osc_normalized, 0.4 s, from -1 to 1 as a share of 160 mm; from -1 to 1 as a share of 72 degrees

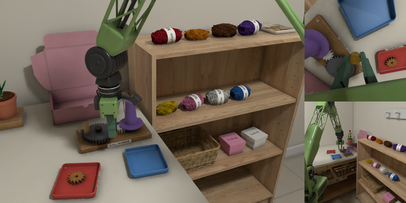R 772 -41 66, 0 1 -100, -39 92 1, 27. Base. Camera 408 573 531, 32 -84 -45, -94 -35 -1

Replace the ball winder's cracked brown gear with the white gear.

[-0.007, -0.181, 0.208, 0.003, -0.001, 0.466, 1.00, 0.000, 0.000, 0.000]
